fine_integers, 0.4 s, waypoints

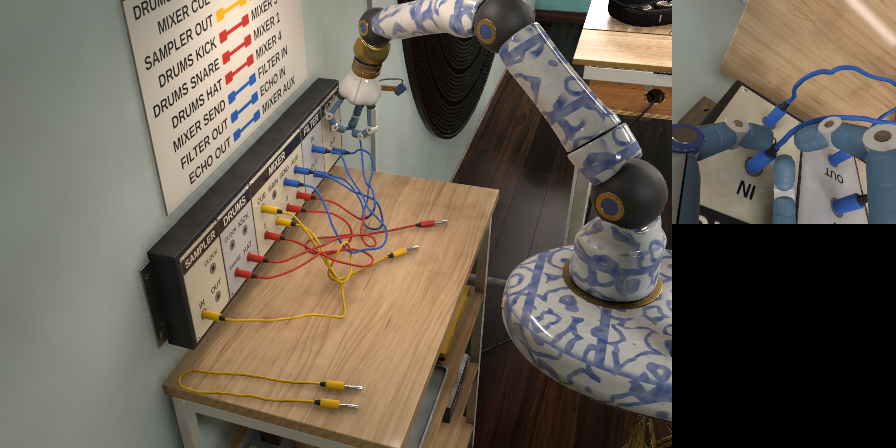R 638 -274 155, 28 0 -96, -10 99 -2, 19, tips 0 -18 133, 15 9 132, -15 9 132. Base. Camera 91 1079 896, 33 -76 -56, -93 -37 -5
63793,-27433,15483,-1448,28583,-151,1895,0,-1800,13283,1490,904,13237,-1459,872,13249,0,0,0

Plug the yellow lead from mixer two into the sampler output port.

60267,-26683,18483,-167,28719,-306,1996,0,-1732,13276,1575,962,13267,-1604,894,13258,3,-1,1
